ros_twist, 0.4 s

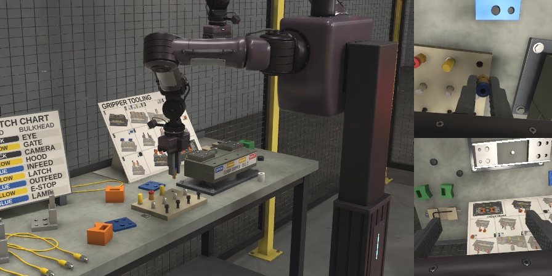R 530 -122 400, 0 0 -100, 0 100 0, 110. L 449 205 75, 0 0 -100, 3 -100 0, 15. Base. Camera -737 1559 657, 59 -76 -25, -79 -62 1

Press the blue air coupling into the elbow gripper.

right_twist: {linear: {x: 0.000, y: 0.000, z: 0.000}, angular: {x: 0.00, y: 0.00, z: 0.00}}
right_gripper: {position: 0.110}
left_twist: {linear: {x: -0.080, y: -0.144, z: 0.150}, angular: {x: 0.00, y: -0.01, z: 0.32}}
left_gripper: {position: 0.000}
cmd_vel: {linear: {x: 0.000, y: 0.000}, angular: {z: 0.000}}
